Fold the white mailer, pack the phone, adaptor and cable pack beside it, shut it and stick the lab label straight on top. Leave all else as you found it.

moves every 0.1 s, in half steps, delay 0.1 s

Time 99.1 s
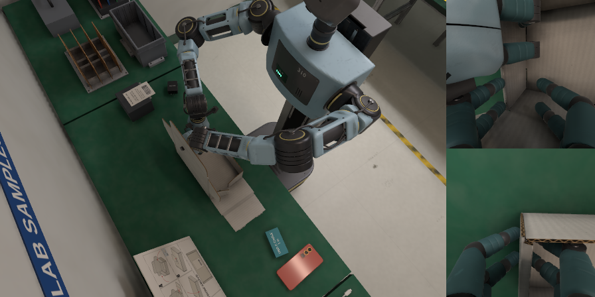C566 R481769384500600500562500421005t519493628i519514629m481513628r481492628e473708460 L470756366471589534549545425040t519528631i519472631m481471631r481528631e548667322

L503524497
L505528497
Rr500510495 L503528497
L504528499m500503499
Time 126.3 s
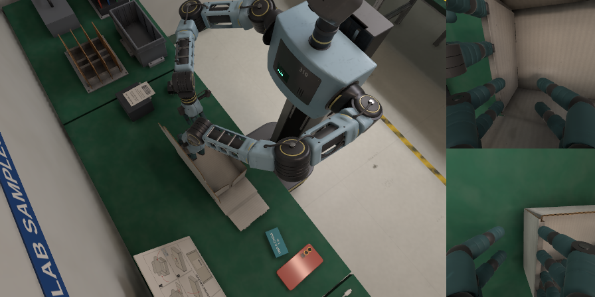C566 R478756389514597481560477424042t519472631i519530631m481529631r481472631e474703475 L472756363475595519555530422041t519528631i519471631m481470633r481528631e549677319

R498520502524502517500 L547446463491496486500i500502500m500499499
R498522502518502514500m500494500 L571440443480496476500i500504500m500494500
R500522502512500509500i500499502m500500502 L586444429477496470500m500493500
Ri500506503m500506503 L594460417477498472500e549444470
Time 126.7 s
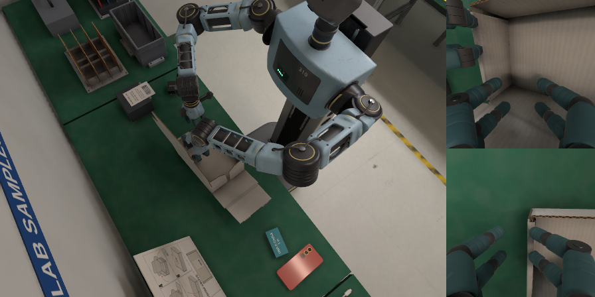C566 R477756390505600492561491421029t519472631i519516628m481517628r481472631e473703470 L479749359479596517558526422043t519528631i519469631m481476631r481528631e553671314

R503514497505500503500i500511504m500512504e498498490 L598476410481498478500
Ri500510502m500510502 L599490404481498482500
R504498501i500508501m500507500 L601498403482498486500m500499500
Ri500505500m500505500 L597510404485500487500
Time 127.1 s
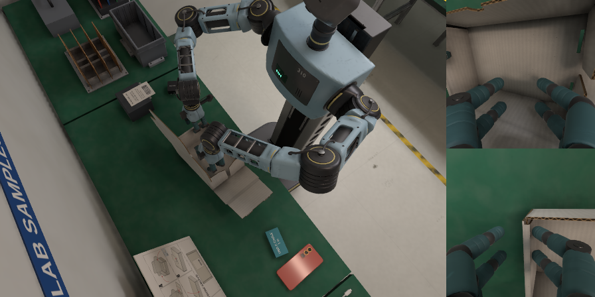C566 R477759390503600495561494421036t519472631i519524631m481525632r481472631e473703469 L494744344491599505561509421042t519528631i519471632m481472631r481528631e563663308

L593528405490500490500
Rm500501500 L574534421
Rm500499500 L549526452
hold
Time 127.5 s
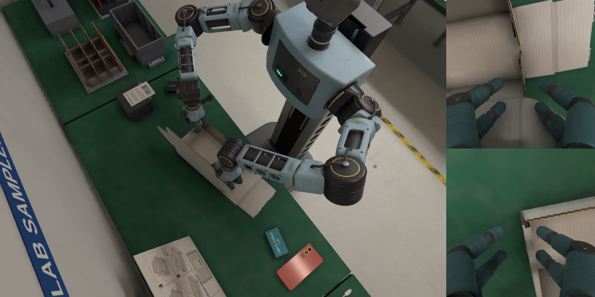C566 R477759390503600496561495421040t519472631i519528631m481529631r481472631e473703469 L509747328496600499561501421041t519528631i519471632m481472631r481528631e576662301

L509504494
hold
hold
hold
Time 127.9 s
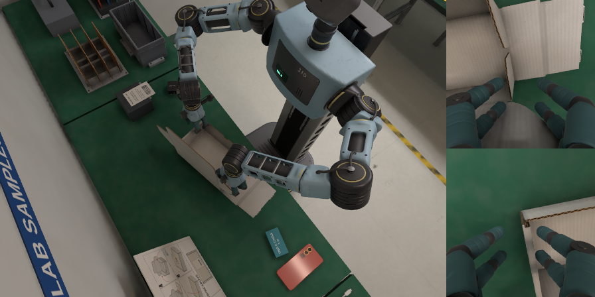C566 R477759390503600496561495421041t519472631i519528631m481528631r481472631e473703469 L511749325497600498561500421041t519528631i519471632m481472631r481528631e578663299

hold
R502500502
R504500501 L502500500
hold
R504500501
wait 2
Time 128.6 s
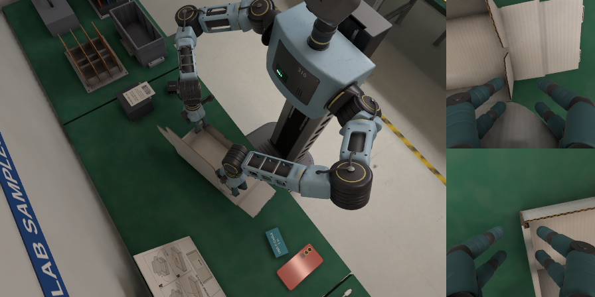C566 R478759390503600496561495421041t519472631i519528631m481528631r481472631e473703469 L511749325497600498561500421041t519528631i519471632m481472631r481528631e578663299

L502500502
R502496502 L507500503
R502478502 L522498507
R502458498 L539496510
R504442474502494502500 L545496506510496508500
R510442446502486502500 L539498501522490517500
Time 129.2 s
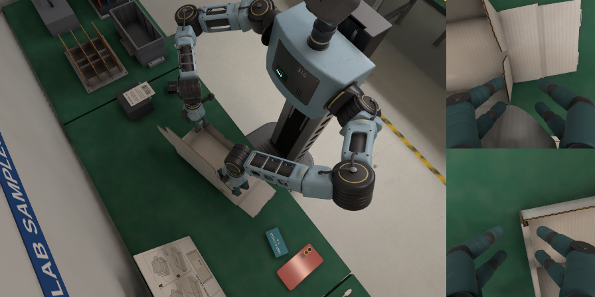C566 R478756390503600496561495421041t519472631i519528631m481528631r481472631e472702469 L514749326497600498561500421041t519528631i519471632m481472631r481528631e580662299

R516460416505478505500 L530498497530488524500
R522490399507472505500 L526498496535486527500
R531526403505476505500 L525498494535486527500e601552477
R539558419503482503500e516520408 L525498492535486527500e605558482
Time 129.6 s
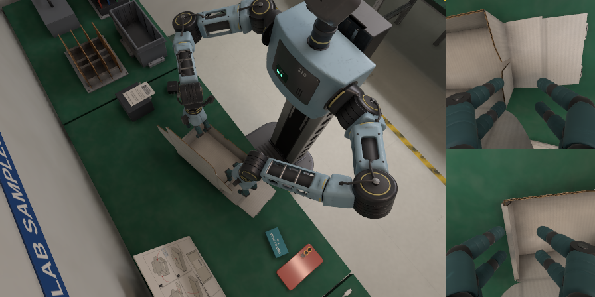C566 R479749378502600499569498428041t519472631i519528631m481528631r481472631e471700455 L519748326485598512565519426041t519528631i519471632m481472631r481528631e594666294

R537586446 L524500490535488527500
R528602469498496502500 L524502486535492527500
R516598488 L522506468535500527500
R507582496 L519510450533508527500
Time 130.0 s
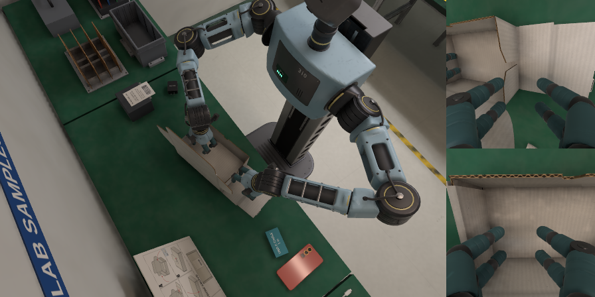C566 R485761367501600501574500433041t519472631i519528631m481528631r481472631e474705443 L523748325469590529565543437041t519528631i519471632m481472631r481528631e611675291

R504562501 L517514432531514528500
R502546502 L517518420529520526500
R500530502498506500500 L516518416529522526500
R498518500500514500500 L516520416528524522500
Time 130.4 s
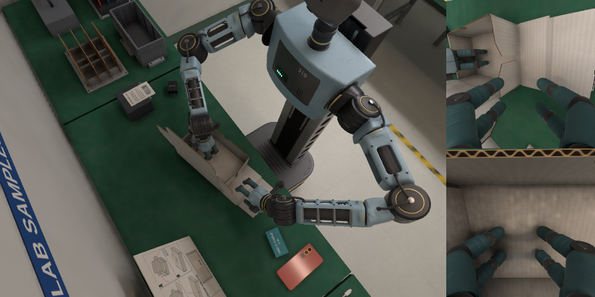C566 R486772366500600500574500433040t519472631i519528631m481528631r481472631e476709442 L526750315459578548553563443041t519528631i519471632m481472631r481528631e621682293

R497518497500524500500m500501500 L518530428519524510500
R496516493502530500500 L522542444509524494500
R496516491500532500500m500502500 L527550465497524478500
R496516491500530500500i500503501 L529550481491520469500
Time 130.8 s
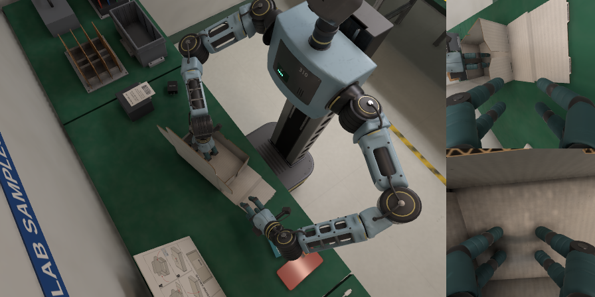C566 R486772365500600500567500426041t519470631i519526631m481527631r481472631e476710441 L529755303461568563540574446041t519528631i519471632m481472631r481528631e616686292

R498516492500522500500t500503501m500502501 L521536493490514476500
Rt500503500i500499500m500497500r500504500 L512520497493508485500
Rt500508499i500492499m500490499r500510498
Rt500513497i500486496m500484496r500517495
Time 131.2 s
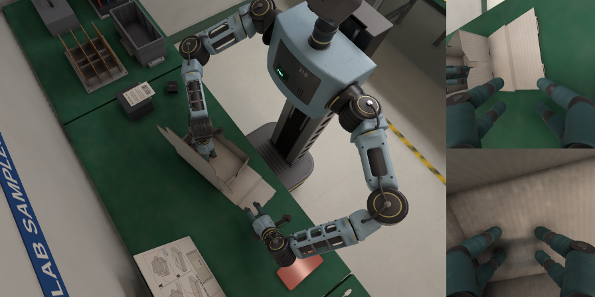C566 R485772364500600501557501418042t519468631i519525630m481527630r481472631e477711439 L533761301476574563544566439041t519528631i519471632m481472631r481528631e610686291

Rt500514497i500485496m500483496r500517495
Rt500510498i500493498m500491498r500507498 L498498502
R501512504498502498500t500505500i500503501m500501501r500497501
R502512502t500495503i500516504m500515504r500484504
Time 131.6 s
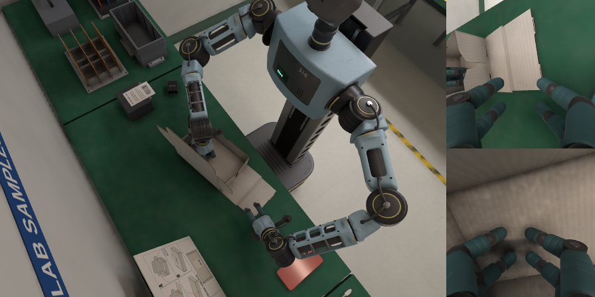C566 R485773364499600501557502418021t519476629i519512627m481513627r481488627e477711439 L534762300478575562544565438041t519528631i519471632m481472631r481528631e609686291

Rm500516504 L498498502
Rt500493503i500514503m500517503
Ri500512502m500515502r500493501
Rt500494502i500511502m500514502r500494501 L497498503
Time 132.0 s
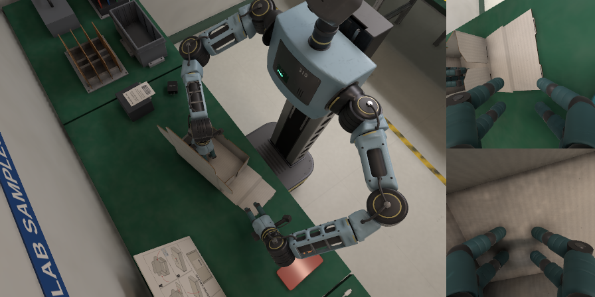C566 R485773364500600501556501417033t519474630i519523630m481522630r481475630e477711439 L534762300478575562544565438041t519528631i519471632m481472631r481528631e610686291

Ri500511502m500512502r500495501
hold
Rt499493502
R499508504i500508501r500498501
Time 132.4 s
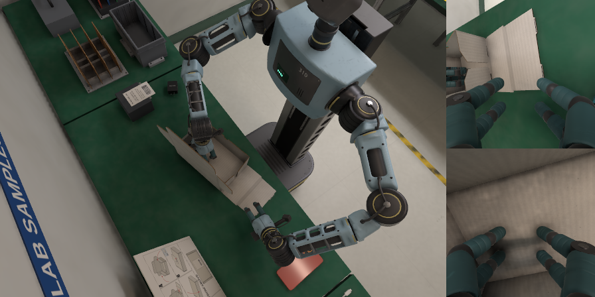C566 R485772364500600500556500417039t519473631i519529631m481530631r481471631e477711439 L533762301478575562544565438041t519528631i519471632m481472631r481528631e609686291

R499492504
R502466502t500493501i500505501m500505501r500499501
R507436496i500498500m500500501r500501500
R511430495t500502499i500494499m500494499r500503499
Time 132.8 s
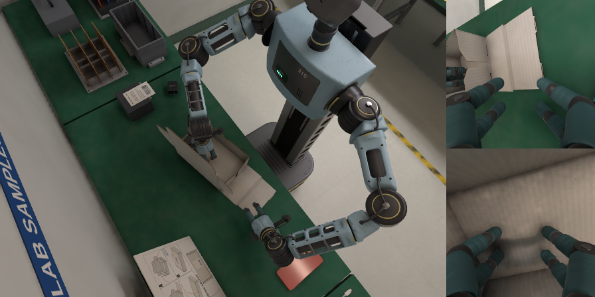C566 R485770363500600500556500417052t518467633i519535632m481536632r481469632e477710439 L533762300478575562545565438041t519528631i519471632m481472631r481528631e609686291

R512450497t500504499m500493499e494476491
Rt500504499i500496499m500494499
hold
hold
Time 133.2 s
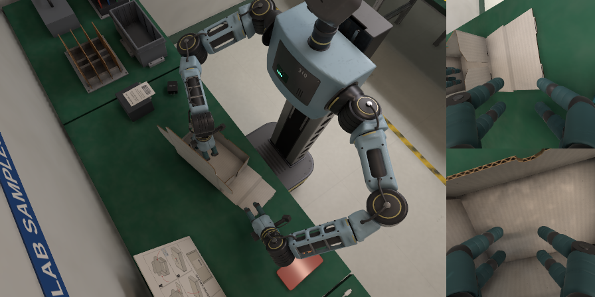C566 R487762362500600500556500417043t518470631i519530631m481530631r481471631e476707438 L533762300478575562544565438041t519528631i519471632m481472631r481528631e610686291

Rt500501500i500499500
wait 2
R498500502
R499500504
hold
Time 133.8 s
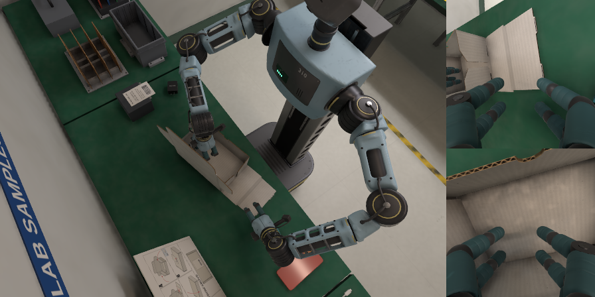C566 R487762363500600500556500417041t518472631i519529631m481529631r481471631e476706438 L533762300478575562545565438041t519528631i519471632m481472631r481528631e610686291

hold
hold
B500499501
B499493510
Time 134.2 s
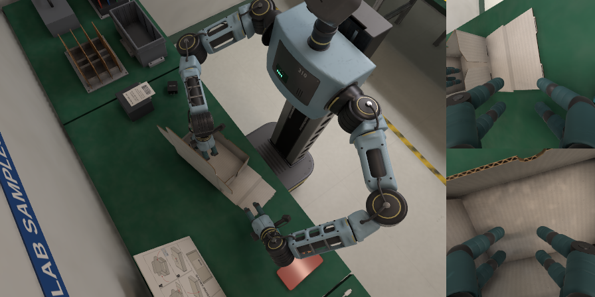C566 R487762363500600500556500417041t518472631i519529631m481529631r481471631e475706439 L533762300478575562545565438041t519528631i519471632m481472631r481528631e610686291

B497481527
B495469544
R498498509 B494461556
B494458560
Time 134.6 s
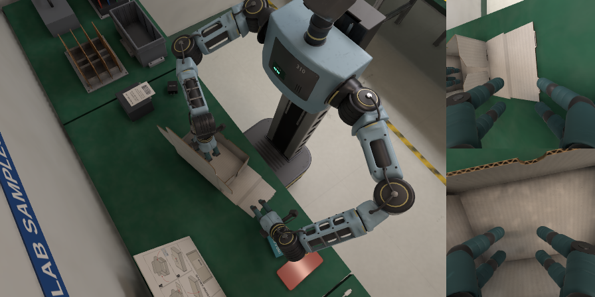C566 R488762362500600500564500423041t518472631i519529631m481529631r481471631e471706438 L541762304472575560550565443041t519528631i519471632m481472631r481528631e616686300

B494460557
B495467547
B497478531
hold
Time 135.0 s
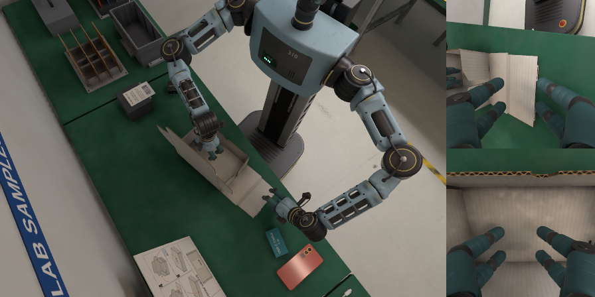C566 R490762362500600500575500434041t518472631i519529631m481529631r481471631e462706433 L551761314463575554559565451041t519528631i519471632m481472631r481528631e627686322

hold
hold
hold
hold
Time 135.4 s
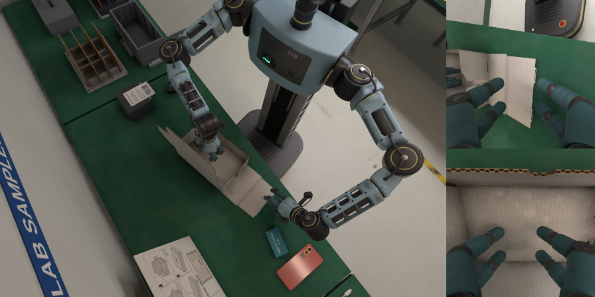C566 R491762361500600500576500435041t518472631i519529631m481529631r481471631e460706432 L552762313462575554559565452041t519528631i519471632m481472631r481528631e628686325

hold
hold
hold
R497504505 L498498502
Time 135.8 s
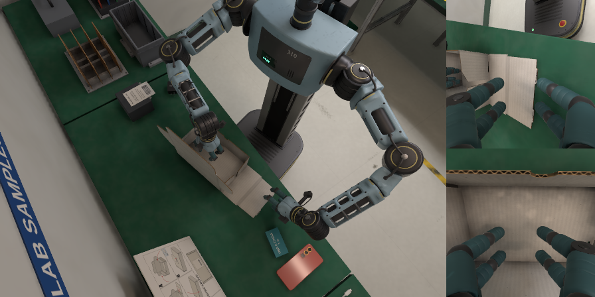C566 R491762362500600500576500435041t518472631i519529631m481529631r481471631e460706432 L552762314462575554559565452041t519528631i519471632m481472631r481528631e628686325

R482524519500502500500 L482498512500502500500
R469546534500504500500 L468502520498504500500
R469554534 L468516520
R477548524 L479532515
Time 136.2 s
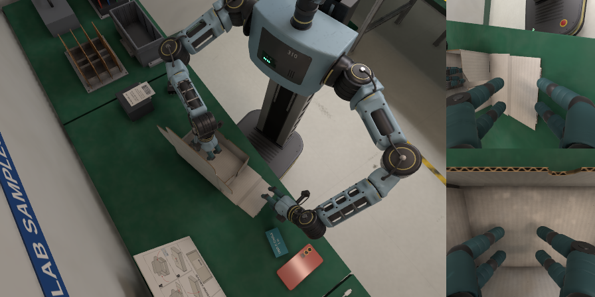C566 R488767365500600500575500434041t518472631i519529631m481529631r481471631e459708435 L549762315463575555558565451041t519528631i519471632m481472631r481528631e627686324

R489540513 L492538508
R497532505 L497534505500500500500
R499522504 L494522508
L490510510
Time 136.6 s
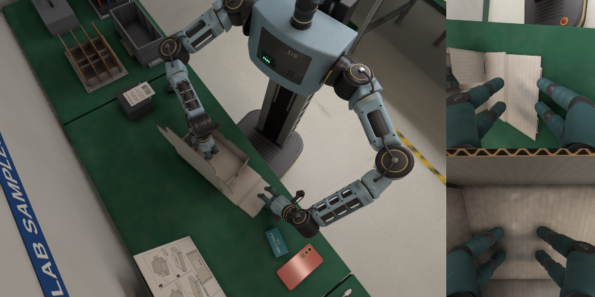C566 R486772366500600500575500433041t518471631i519528631m481528631r481471631e459710438 L547768317463575555558565451041t519528631i519471632m481472631r481528631e623688323

L486500511
L486496511
Rt501501500 L486490511
L487484513
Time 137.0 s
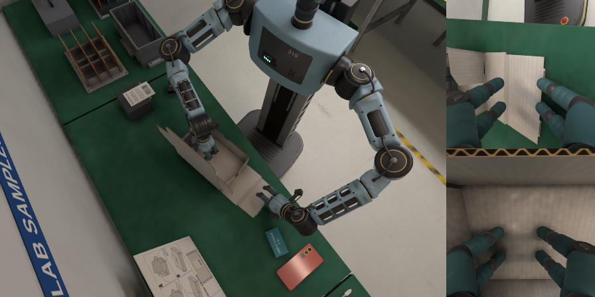C566 R486772367500600500575500433041t518471631i519528631m481528631r481471631e459710438 L546768318463576554559564450041t519528631i519471632m481472631r481530631e622688323

L487478513
R499516504500502500500i500500501 L486474511r500494500
L486468511r500490500
L487462513r500487499
